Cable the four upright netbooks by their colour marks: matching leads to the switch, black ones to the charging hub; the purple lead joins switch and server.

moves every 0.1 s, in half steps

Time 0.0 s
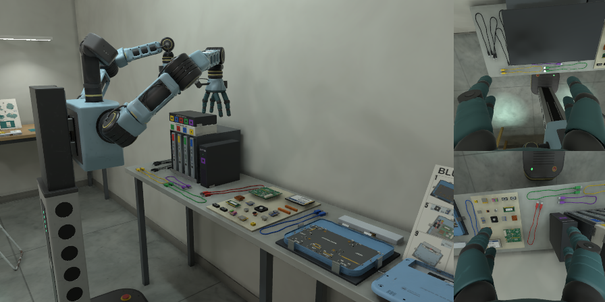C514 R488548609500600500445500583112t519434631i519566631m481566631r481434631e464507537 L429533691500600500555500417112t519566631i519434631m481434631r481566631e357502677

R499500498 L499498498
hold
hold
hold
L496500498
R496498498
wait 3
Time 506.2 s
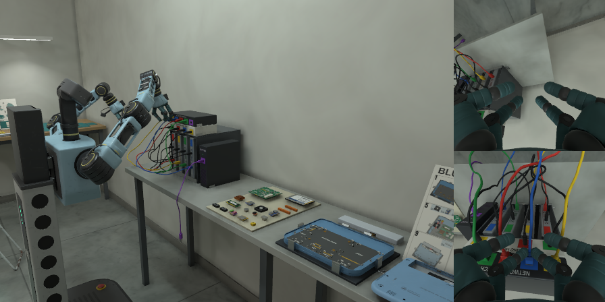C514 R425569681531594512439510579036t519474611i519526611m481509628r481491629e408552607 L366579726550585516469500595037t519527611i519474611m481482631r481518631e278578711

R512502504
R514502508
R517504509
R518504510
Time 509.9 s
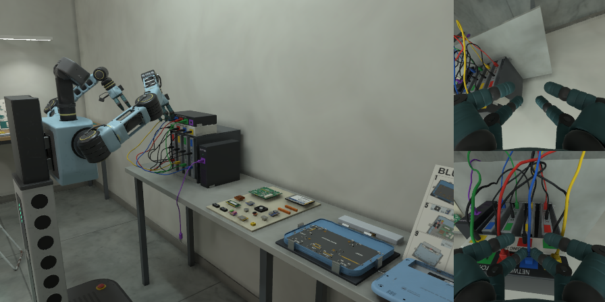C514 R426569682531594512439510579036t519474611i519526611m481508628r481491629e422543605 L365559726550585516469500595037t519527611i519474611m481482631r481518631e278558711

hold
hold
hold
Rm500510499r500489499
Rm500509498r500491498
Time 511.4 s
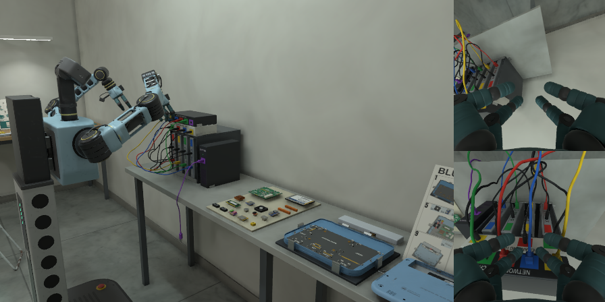C514 R427569682531594512439510579036t519474611i519526611m481518631r481481631e422543605 L366559727550585516469500595037t519527611i519474611m481482631r481518631e278558711

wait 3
R498498497
hold
hold
R490474487 L501522486490490506500
R484448477503498501500e492468486 L501550474480478514500
R491430447511492498500e523456444 L495590464470466520500
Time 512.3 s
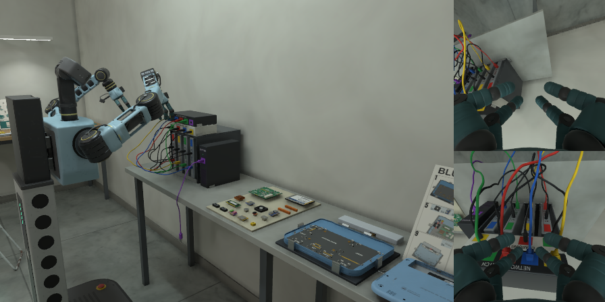C514 R425566681531594512439510579036t519474611i519526611m481518631r481481631e422541604 L366562725547587514465504593037t519527611i519474611m481482631r481518631e278559711

R512430416520484498500e560464401 L487618459468460524500
R542452384524480497500e594490365 L479640457466456525500
R566478365524480497500e602518343 L477648453466456525500
R580500357521482497500e594540334 L474652453468458524500
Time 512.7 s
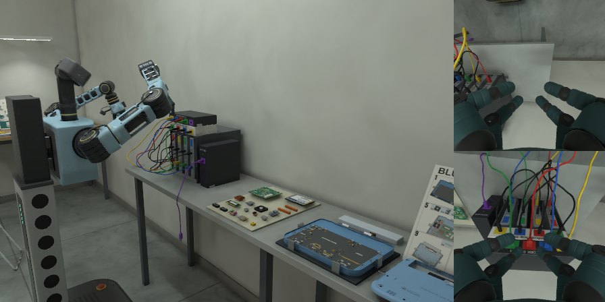C514 R430557666531591527431502573036t519474611i519526611m481518631r481481631e435538584 L363584718532595506442514580037t519527611i519474611m481482631r481518631e276564711

R585512354519484496500e574554332 L473652451471458522500
R585520354514486496500e554562333 L473652451473458521500
R583524355511486496500e531566334 L474652448474460518500
R580528354509486495500e511568335 L477650446474460518500
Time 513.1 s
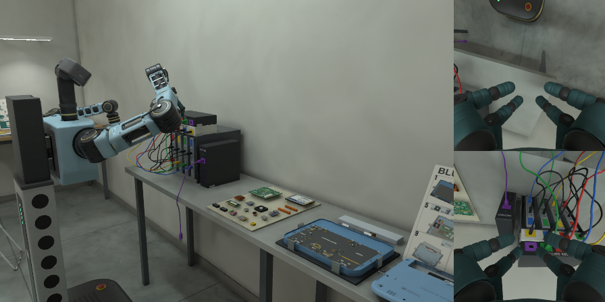C514 R444559642530587539425496566036t519474611i519526611m481518631r481481631e445547555 L358611710520598496422518561037t519527611i519474611m481482631r481518631e272571709

R578530351506484494500 L478650443475460517500
R573530349501484495500 L480648440477458516500
R570532348500484496500 L483648436479458515500
R566532353497486495500 L486646434479458515500
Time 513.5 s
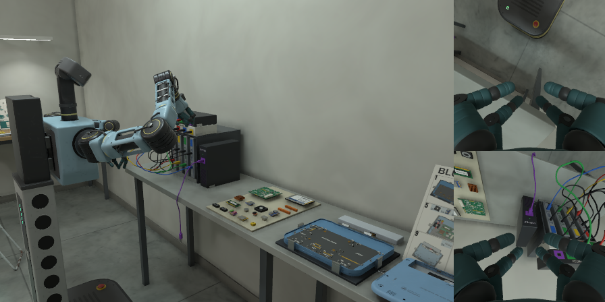C514 R457564618529584545419497558036t519474611i519526611m481518631r481481631e442559529 L355637700512598486409516537037t519527611i519474611m481482631r481518631e272574709

R563532360495488496500e460536421 L489646432480458514500e545508524
R555524381495492496500e445536416 L494644427480456514500e556516532
R544518406 L499644421479454512500e570530531
R528510441499498498500 L505640418480454510500e577542528
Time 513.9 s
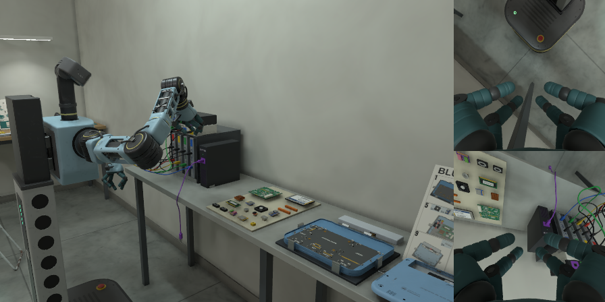C514 R467568597528585545416499554036t519474611i519526611m481518631r481481631e433566513 L354661688508597477401510511037t519527611i519474611m481482631r481518631e282576714

R512504469 L510636412482452509500
L517632408483450506500
L526628403481448504500
L536618397482448501500
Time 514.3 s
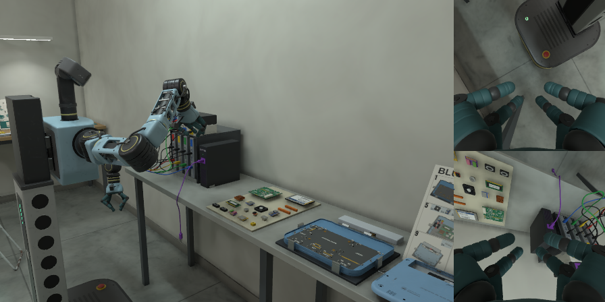C514 R468569594528585545415499553036t519474611i519526611m481518631r481481631e431567511 L356684673510595470402505482037t519527611i519474611m481482631r481518631e297586718

L549610391483446499500
L563596388483444494500
L578582385482442490500
L595558387481442484500
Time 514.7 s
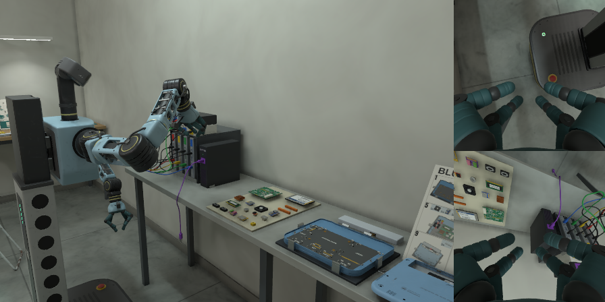C514 R468569594528585545415500553036t519474611i519526611m481518631r481481631e431567511 L366702655521591465412502452037t519527611i519474611m481482631r481518631e309603713

L610536392479442477500
L625508404478444471500
L636484419479446466500e501592416
R498498501 L642462441476450461500
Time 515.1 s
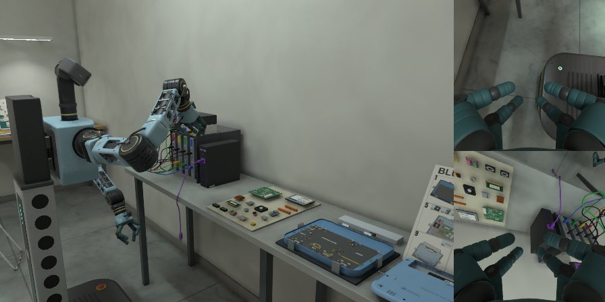C514 R468569593528585545415500553036t519474611i519526611m481518631r481481631e431567511 L386705637544582464432504427037t519527611i519474611m481482631r481518631e312621700

L645444462476456456500
L645432481473462451500
L642426496469466449500
L632430507465470446500
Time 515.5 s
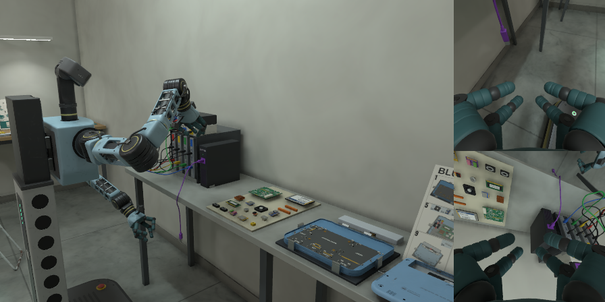C514 R469569594528585545415499553036t519474611i519526611m481518631r481481631e431567511 L410695631570562465452505412037t519527611i519474611m481482631r481518631e312631687

L620442510465476449500
L600462503475484462500
L580480494
L551490492
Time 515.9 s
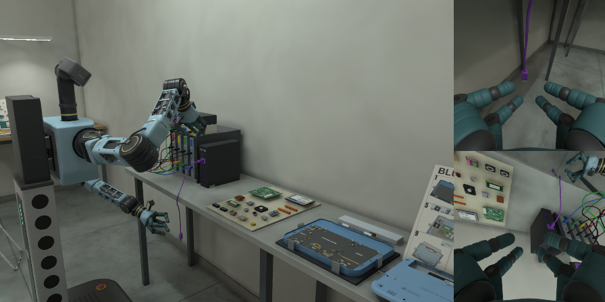C514 R469569594528585545415500553036t519474611i519526611m481518631r481481631e431567511 L428688631585539465462500408037t519527611i519474611m481482631r481518631e316636676

L528494497
hold
hold
hold
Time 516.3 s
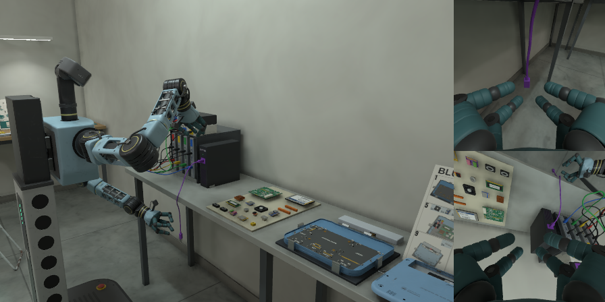C514 R469569594528585545415499553036t519474611i519526611m481518631r481481631e431567511 L432687630586538465463500407037t519527611i519474611m481482631r481518631e319636675

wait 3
R497498502 L497500502
R495498503 L498500504
L498500504
hold
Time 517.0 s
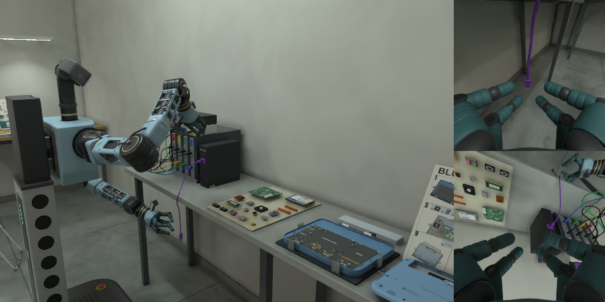C514 R468569594528585545415500553036t519474611i519526611m481518631r481481631e431567511 L432687631586538465463500407037t519527611i519474611m481482631r481518631e319636675

hold
L520494495501500497500
L540492490501500495500
L552490485503500493500
L549492485501500495500
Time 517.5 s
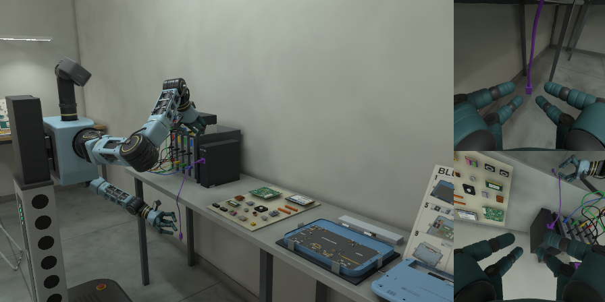C514 R468569594528585545415500553036t519474611i519526611m481518631r481481631e431567511 L437686629587536466463502407037t519527611i519474611m481482631r481518631e323636672

L542496484
L537496485
L524498490
L511498496
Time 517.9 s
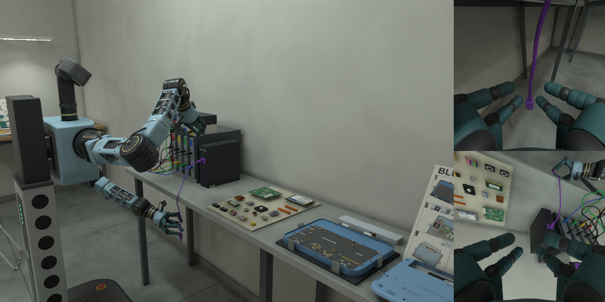C514 R468569594528585545415500553036t519474611i519526611m481518631r481481631e431567511 L444686627587535466462502407037t519527611i519474611m481482631r481518631e330636669

hold
L500498500
hold
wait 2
L499498498502500503500
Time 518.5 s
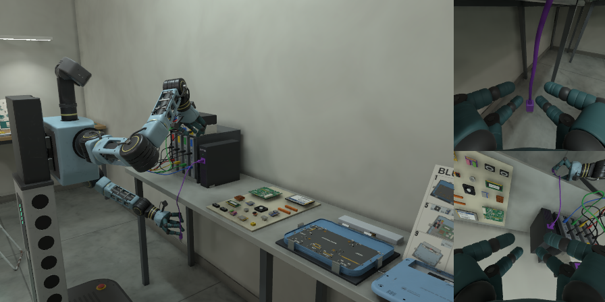C514 R468569594528585545415499553036t519474611i519526611m481518631r481481631e431567511 L444686627587535466463502407037t519527611i519474611m481482631r481518631e330635669

L501498497501500506500
hold
hold
hold
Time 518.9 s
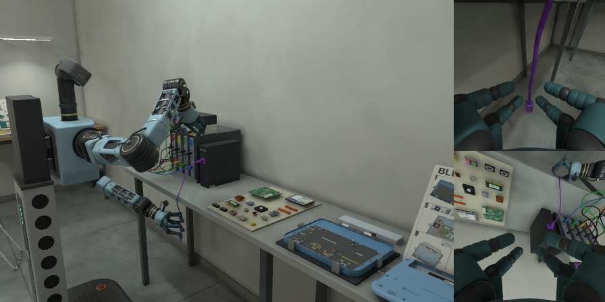C514 R468569594528585545415499553036t519474611i519526611m481518631r481481631e431567511 L445686626586537466463502407037t519527611i519474611m481482631r481518631e331635669

hold
Lm500518495r500483496
Lm500520492r500479492
Lm500520491r500480491
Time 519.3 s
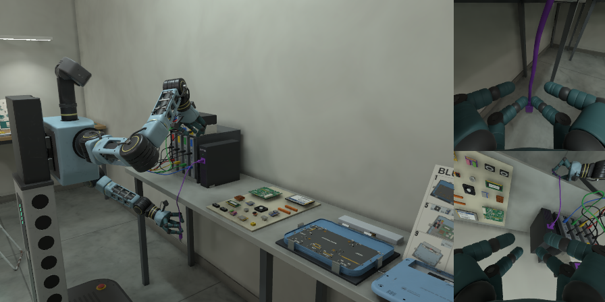C514 R468569594528585545415499553036t519474611i519526611m481518631r481481631e431567511 L445686626586538466463502407037t519527611i519474611m481491629r481509629e331635669

Lm500519489r500481489
Lm500519489r500481489
hold
hold
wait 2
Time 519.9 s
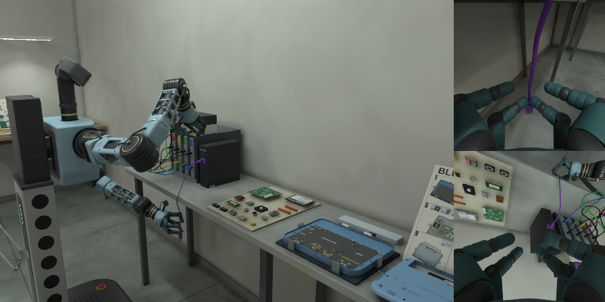C514 R468569594528585545415499553036t519474611i519526611m481518631r481481631e431567511 L445686626586538466463502407037t519527611i519474611m481492629r481509629e331635669

L474488511
L450478521
L421468531
L407462535
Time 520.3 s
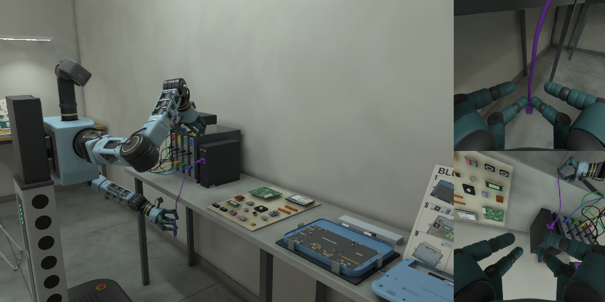C514 R468569594528585545415499553036t519474611i519526611m481518631r481481631e431567511 L436683630586538466463502407037t519527611i519474611m481492629r481509629e324636674

L400460539
L398458540e402480559
L398460540503500501500
L402466538510502505500
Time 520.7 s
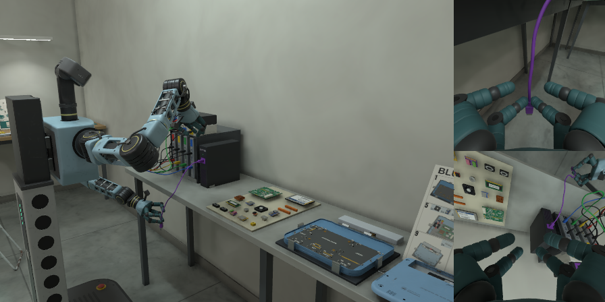C514 R468569594528585545415499553036t519474611i519526611m481518631r481481631e431567511 L419676637586539467463503407037t519527611i519474611m481492629r481509629e307633684

L415490530525506518500
L434514518541512529500
L450524502551516539500
L456520489555522544500
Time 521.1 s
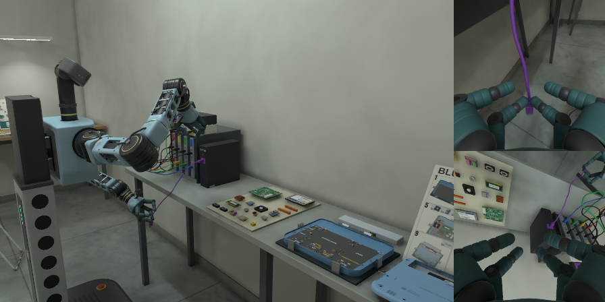C514 R468569594528585545415499553036t519474611i519526611m481518631r481481631e431567511 L408678639576559473456517412037t519527611i519474611m481492629r481509629e302627692

L455500476552528548500
L452476466549536547500
L449446458547544547500e596470524
L451420453545550543500e608468517
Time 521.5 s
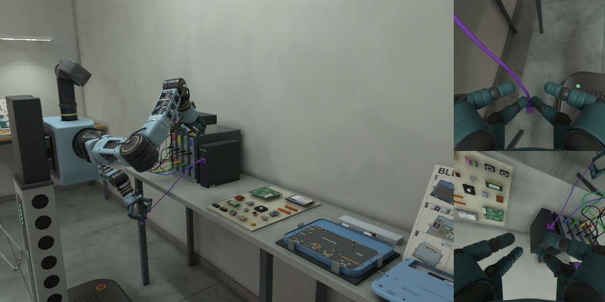C514 R468569594528585545415500553036t519474611i519526611m481518631r481481631e431567511 L401674634553583480434525429037t519527611i519474611m481492629r481509629e314624697

L451394450541554538500e619462508
L455374448539558535500
L459358450536560530500
L466348455533562524500
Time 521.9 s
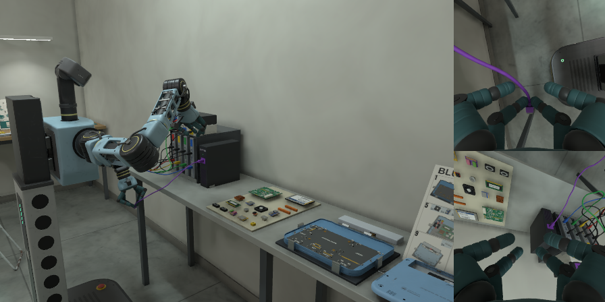C514 R468569594528585545415500553036t519474611i519526611m481518631r481481631e431567511 L393653626531594486411523460037t519527611i519474611m481492629r481509629e334617697

L475342462532562518500e638410473
L480340467530560515500e638366481
L488340472531558512500e628324484
L494338478529558510500e602296483
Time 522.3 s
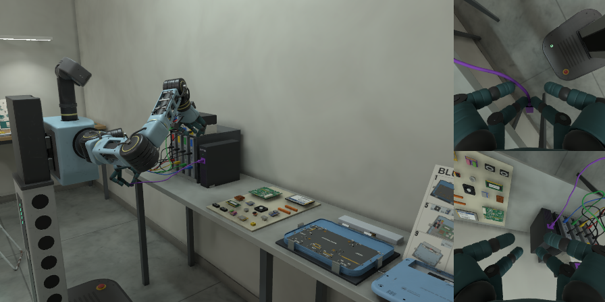C514 R468569594528585545415500553036t519474611i519526611m481518631r481481631e431567511 L390627621520598495402520496037t519527611i519474611m481492629r481509629e356598694

Re497498499 L501338483530556508500e572280476
R496498500 L510338489529556506500e536278471
L521338497528554504500e507294465
L530340503527554502500e482314462
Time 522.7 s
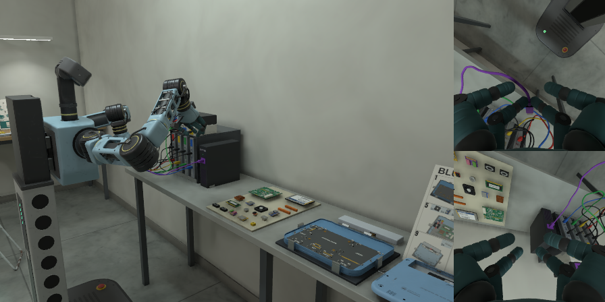C514 R468569594528585545415500553036t519474611i519526611m481518631r481481631e431566511 L393600620517598506406515530037t519527611i519474611m481492629r481509629e365562690

L542346512526552501500e466338460
L553352522527552498500e458360457
L567362534528550497500e459390459
L581374545527548495500e465416461
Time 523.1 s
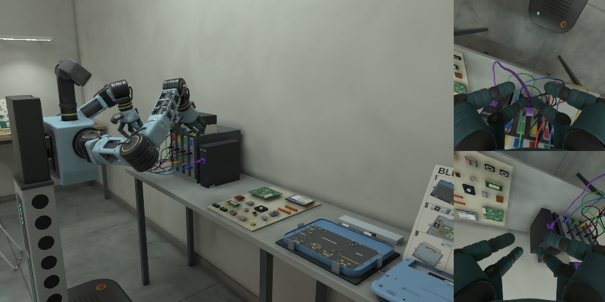C514 R468569594528585545415500553036t519474611i519526611m481518631r481481631e431566511 L403576624521597516419508559037t519527611i519474611m481492629r481509629e359538684

L596396559525544495500e479448466
L608420571524538493500e496476474
L618454583521532492500e510500482
L618484588517524494500e521516488
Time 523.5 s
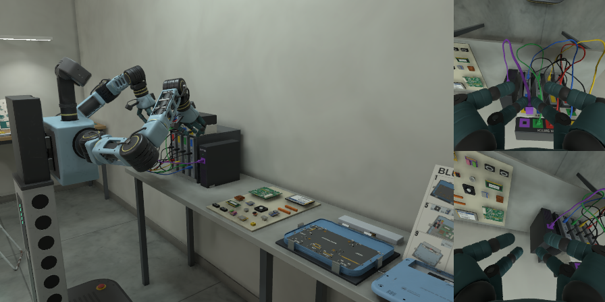C514 R468569594528585545415500553036t519474611i519526611m481518631r481481631e431566511 L421563636527594522434501575037t519527611i519474611m481492629r481509629e357531679

L606510583511516496500e524524493
L590526572507508496500
L571534560
L557532548
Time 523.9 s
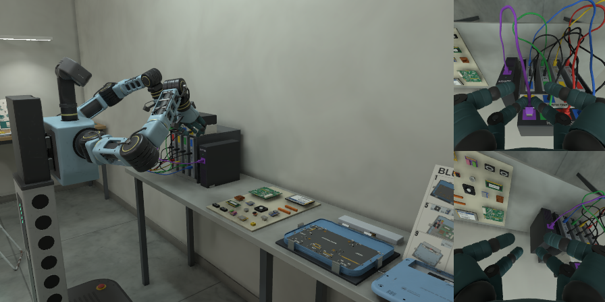C514 R468569594528585545415500553036t519474611i519526611m481518631r481481631e431566511 L437567647529593524438499579037t519527611i519474611m481492629r481509629e361536678

L536522532
hold
hold
L498502501
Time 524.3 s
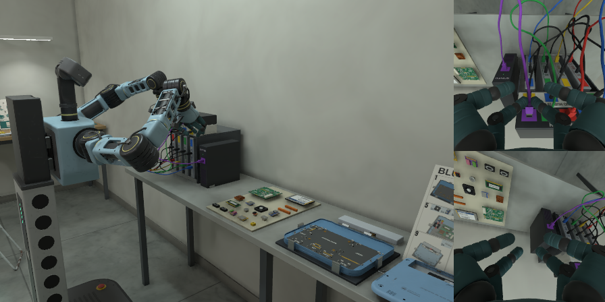C514 R468569594528585545415500553036t519474611i519526611m481518631r481481631e431566511 L440569650530592524438499579037t519527611i519474611m481492629r481509629e362538678

hold
hold
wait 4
L500500504497502502500
L505500509492502502500
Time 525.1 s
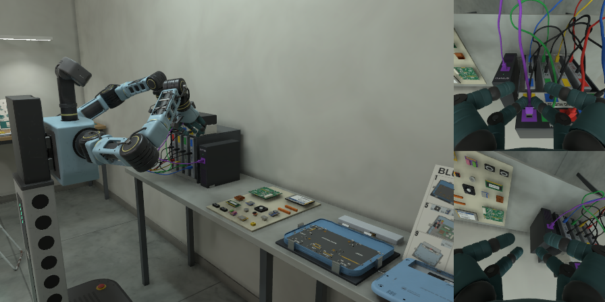C514 R468569594528585545415499553036t519474611i519526611m481518631r481481631e431566511 L440569650530592524438499579037t519527611i519474611m481492629r481509629e362538678

L509500511492502502500
L512500512
L511500510498500501500
L511498510
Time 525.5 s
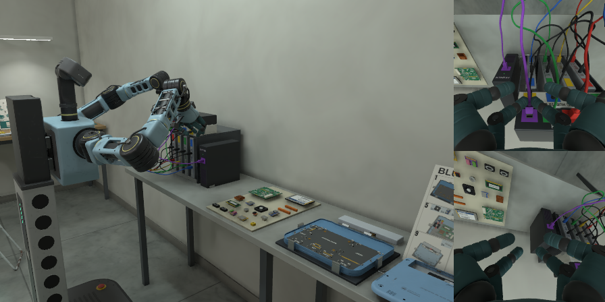C514 R468569594528585545415500553036t519474611i519526611m481518631r481481631e431566511 L443569652528594520439501579037t519527611i519474611m481492629r481509629e363539678

L509498511
L510498513
L510498513
L509498511
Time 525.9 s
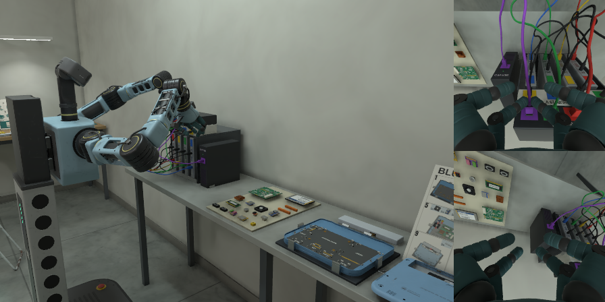C514 R468569594528585545415500553036t519474611i519526611m481518631r481481631e431566511 L445569654528594520439501579037t519527611i519474611m481492629r481509629e364540676

L507498508
hold
hold
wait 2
L504500507
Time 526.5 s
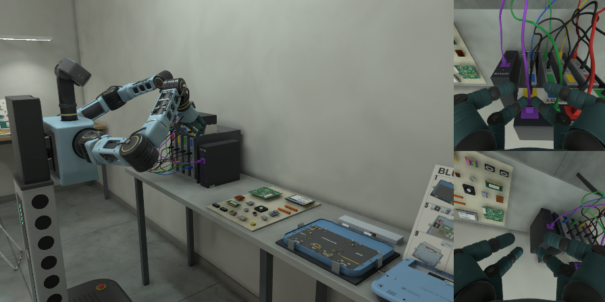C514 R468569594528585545415500553036t519474611i519526611m481518631r481481631e431566511 L446569654528594520439501579037t519527611i519474611m481492629r481509629e365540676

L508500509
L512502512
L514502515
L515502517
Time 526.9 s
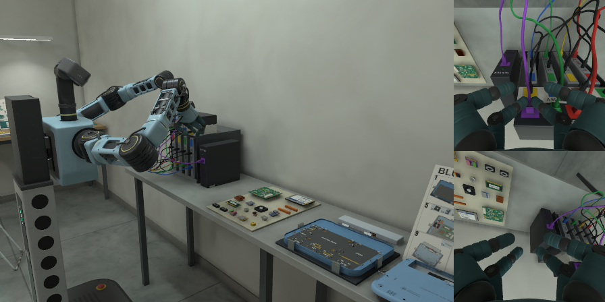C514 R468568594528585545415500553036t519474611i519526611m481518631r481481631e431566511 L447569655528594520439501579037t519527611i519474611m481492628r481509629e365541675

L514502515
L514502515
L516502516
hold
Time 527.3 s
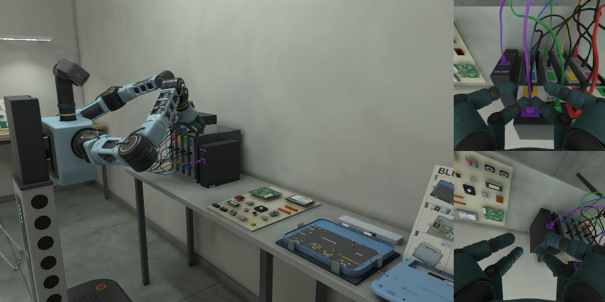C514 R467568593528585545415500553036t519474611i519526611m481518631r481481631e431566511 L447569655528594520439501579037t519527611i519474611m481492628r481510629e366541674

L514502515
L504502507
L496500500
L493500500
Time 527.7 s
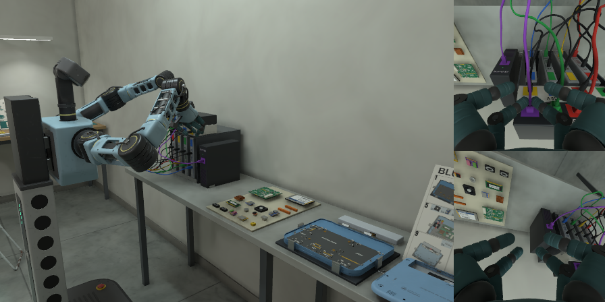C514 R467568593528585545415500553036t519474611i519526611m481518631r481481631e431566511 L447569655528594521439501579037t519527611i519474611m481492628r481510629e366541674

hold
hold
hold
hold
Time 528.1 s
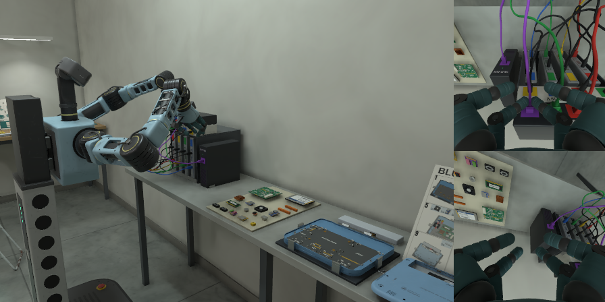C514 R468569594528585545415499553036t519474611i519526611m481518631r481481631e431566511 L447569655528594521439501579037t519527611i519474611m481492628r481510629e365541675

hold
Lm500490499r500511499
Lm500491498r500509498
Lm500491498r500509498
Lm500491501r500507501
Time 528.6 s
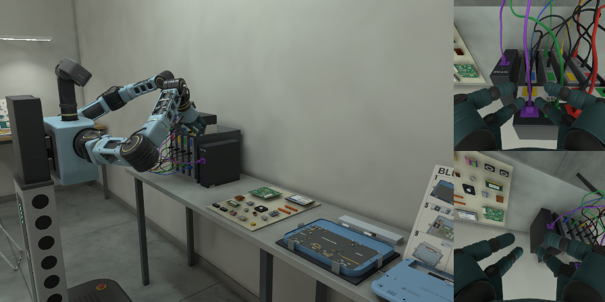C514 R468569594528585545415499553036t519474611i519526611m481518631r481481631e431566511 L447569655528594520439501579037t519527611i519474611m481485626r481517627e365541675

Lm500496503r500502503
Lm500499504r500500503
Lm500501503r500498502
Lm500501502
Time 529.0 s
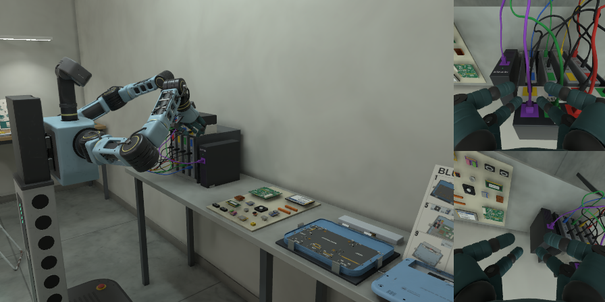C514 R468569594528585545415499553036t519474611i519526611m481518631r481481631e431566511 L447569655528594520439501579037t519527611i519474611m481481629r481520630e365541675

Lr500499501
hold
hold
L489476493
L476452491e489474490
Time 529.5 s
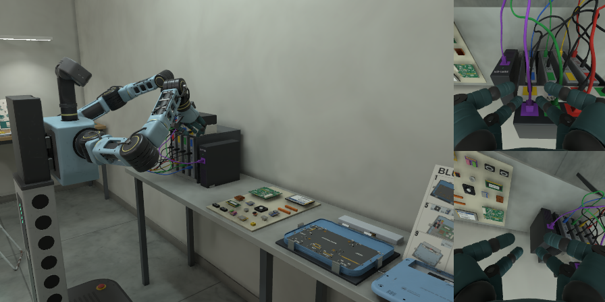C514 R468569594528585545415499553036t519474611i519526611m481518631r481481631e431566511 L446567655528594520439501579037t519527611i519474611m481481631r481519631e365540675

L450436506500504496500e468464524
L426438535502508492500e442466567
L406458573504510488500e418482608
L395480600504512488500e398500626
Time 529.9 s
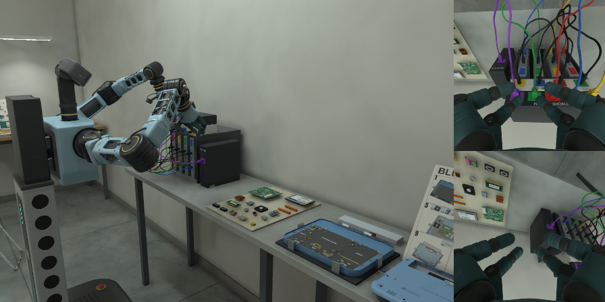C514 R468569594528585545415499553036t519474611i519526611m481518631r481481631e431566511 L435558661534592521443503582037t519527611i519474611m481481631r481519631e357535684

L389500615504512488500
L389510618504512488500
L389516618504512488500
L389520618505514490500e363552591
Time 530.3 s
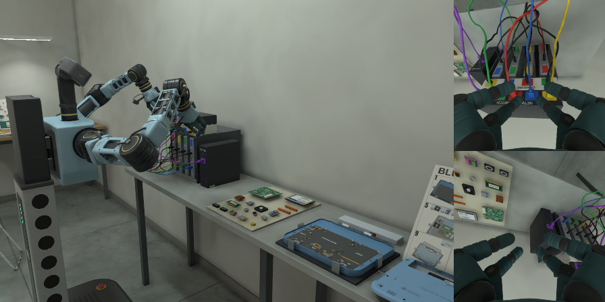C514 R468569594528585545415499553036t519474611i519526611m481518631r481481631e431566511 L417560681543588520449505586037t519527611i519474611m481481631r481519631e336539705

L385520616507514491500e358554574
L382522615508514493500e352560556
L379522610506516494500e350562538
L377524606505516497500
